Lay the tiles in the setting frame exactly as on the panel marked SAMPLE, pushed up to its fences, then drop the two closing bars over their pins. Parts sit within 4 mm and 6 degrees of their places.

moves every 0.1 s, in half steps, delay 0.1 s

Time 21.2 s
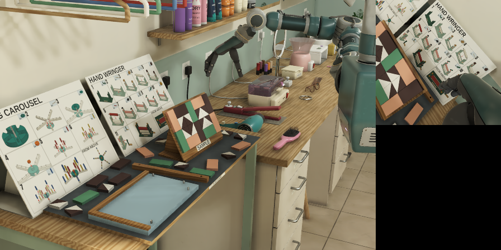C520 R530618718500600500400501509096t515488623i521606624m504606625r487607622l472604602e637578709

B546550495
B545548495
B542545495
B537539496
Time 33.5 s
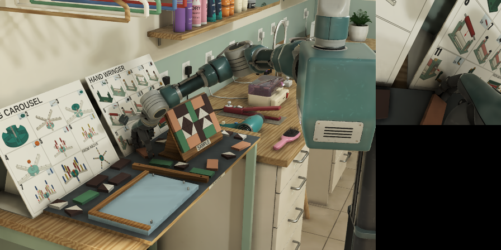C520 R463673670512599508450499587071t514502624i523590625m506585625r490540563l479539557e543593669

R504492499m500492499l501500498
R498484494t500513500i499493500m500489498r500500497l500500498
R490472489
R481460483r500501497l500500498
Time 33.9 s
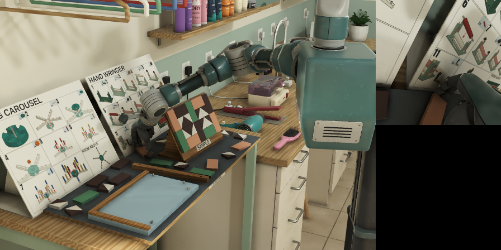C520 R463671670512599508450499587068t515504624i523587625m507586625r490540560l479539554e544592669

R480454480e485482495
R486454467499496503500t499514500i500496500m500490499r500501498l500501498e491478499
R497458450496492506500
R503472420493488511500
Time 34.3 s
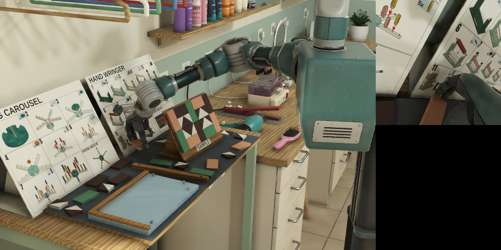C520 R459663664511599508449499586068t515504624i523587625m507586625r490541558l479540552e541589668

R503486397492484514500t499514500m500489499r499501499l500501499
R501496380490482514500
R498500379491482512500e477510485
R498500379494482507500r500502499l500501499e466510476
